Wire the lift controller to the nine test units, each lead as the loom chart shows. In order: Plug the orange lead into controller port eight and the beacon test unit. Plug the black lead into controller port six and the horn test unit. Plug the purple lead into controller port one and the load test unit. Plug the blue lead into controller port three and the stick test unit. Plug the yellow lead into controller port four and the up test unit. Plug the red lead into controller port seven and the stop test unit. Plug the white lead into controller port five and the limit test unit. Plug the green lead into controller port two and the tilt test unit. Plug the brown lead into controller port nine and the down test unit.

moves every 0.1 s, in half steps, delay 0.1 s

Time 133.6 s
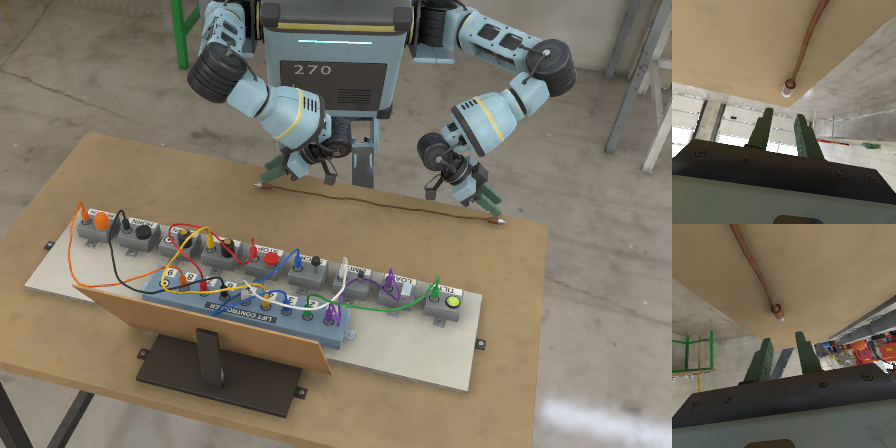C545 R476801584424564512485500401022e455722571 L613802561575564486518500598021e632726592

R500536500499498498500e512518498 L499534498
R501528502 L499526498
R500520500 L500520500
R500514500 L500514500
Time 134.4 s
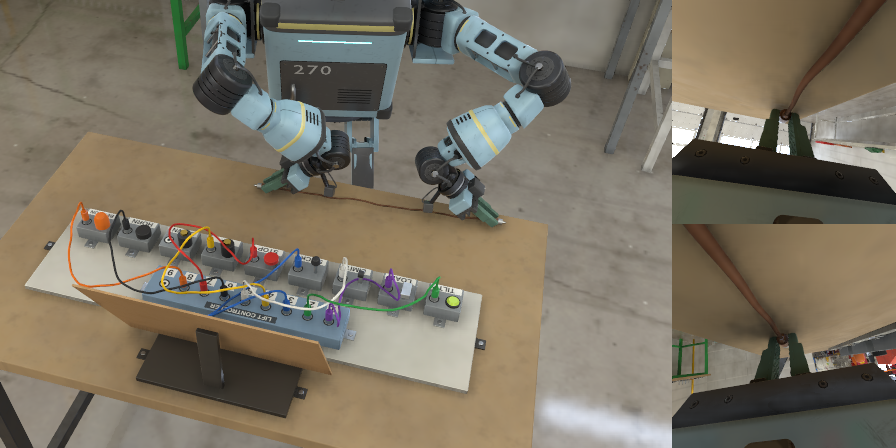C545 R476809583424565510487499401013e457727570 L613810560575564485519500598013e630729590

R500498503 L500500503
R500472500 L496472501
R500440494500500497500 L487440500500498503500
R502418487496502485500 L462416498493488514500
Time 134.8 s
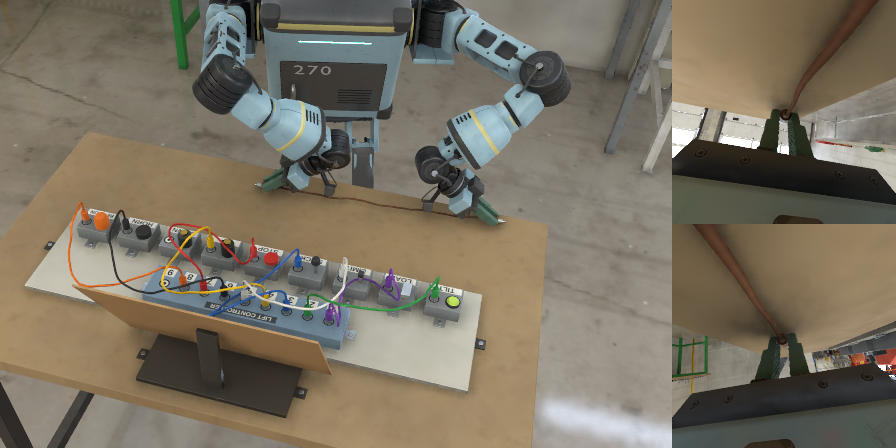C545 R476805583425565510487500401013e455722571 L612806560575564485520500598013e631726591

R502414480491506474500 L439414499486480527500
R504428473489508465500e422428522 L421426496482476534500e500464506
R504446471489508462500 L411446497480472538500e490470498
R506462466488508461500 L405462496480472541500e486478493
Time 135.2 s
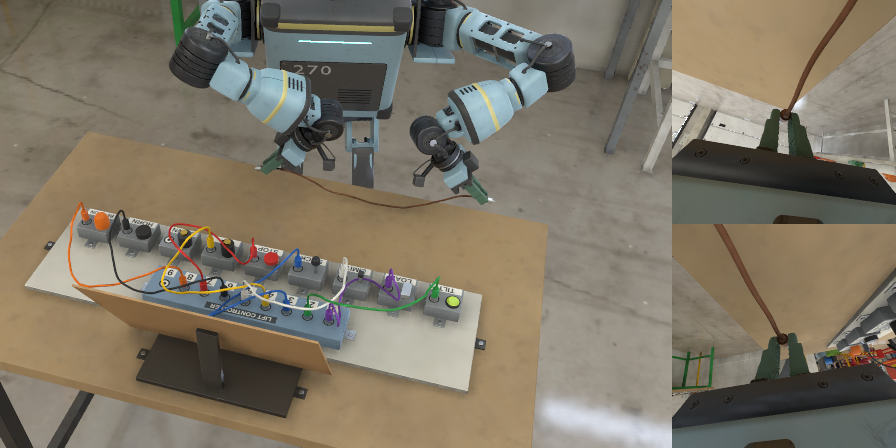C545 R477789579440580508483496402013e439708575 L598789560563577487504513599013e631718593

R506470466486508459500 L401470495480472541500
R506476466486508459500 L400476496478472539500
R506476464486510459500 L394478496478472539500
R506478461486510459500 L390478497480472541500
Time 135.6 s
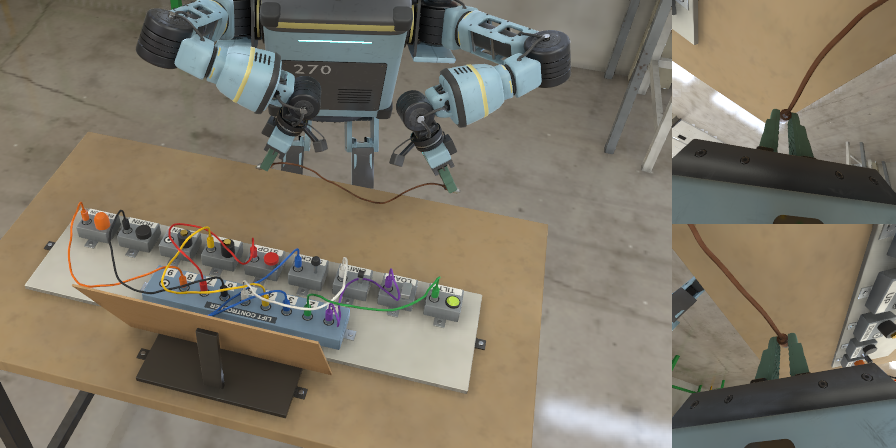C545 R478782572467594502475493403013e421706581 L577782559540590485477526594013e627717589

R506478461486508462500 L388478495478472539500e466490479
R505474462487506463500 L388474495480474538500
R504472465488506468500 L394472496483478533500
R505472469492506475500 L412472496487484524500
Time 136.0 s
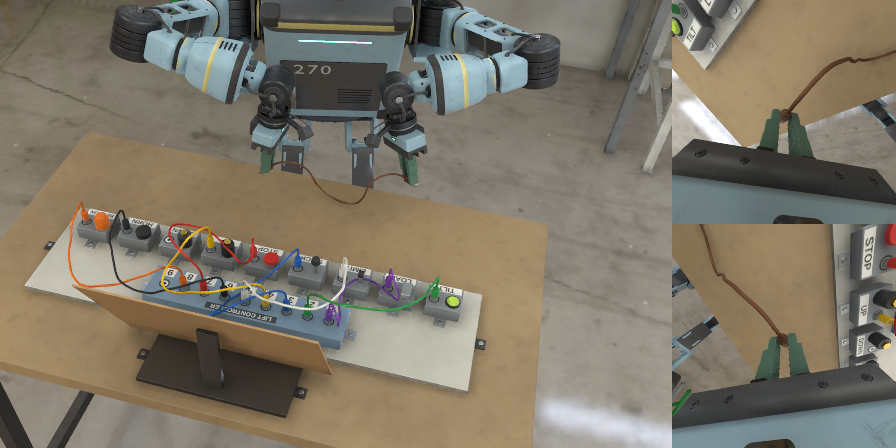C545 R479777563494600494468492406013e408708588 L553777559518596477452528583013e618715584

R505478478494504484500 L436476496490490516500
R502486487 L469486497495494510500
L492496499
R500500500499500498500
